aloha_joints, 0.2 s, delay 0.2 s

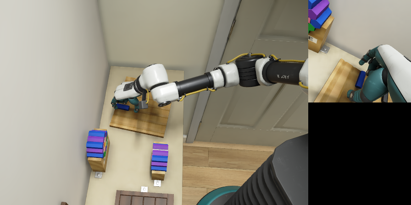R joints -3 45 89 27 -53 36, 434 -533 93, 3 5 -100, 87 -49 0, 42, tips 15 8 124, 15 85 126, 6 43 74, -10 40 66, -22 39 60. Torso joints 452. Camera 533 33 1040, -19 -50 -85, -95 32 2
[-0.045, 0.784, 1.549, 0.463, -0.928, 0.633, 0.43, 0.015, 0.008, 0.124, 0.015, 0.085, 0.126, 0.006, 0.043, 0.074, -0.010, 0.040, 0.066, -0.022, 0.039, 0.060, 0.452]

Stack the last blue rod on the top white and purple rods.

[0.069, 0.755, 1.280, 0.527, -0.803, 0.468, 0.43, 0.015, 0.008, 0.124, 0.015, 0.086, 0.125, 0.006, 0.043, 0.074, -0.010, 0.040, 0.066, -0.021, 0.039, 0.060, 0.452]
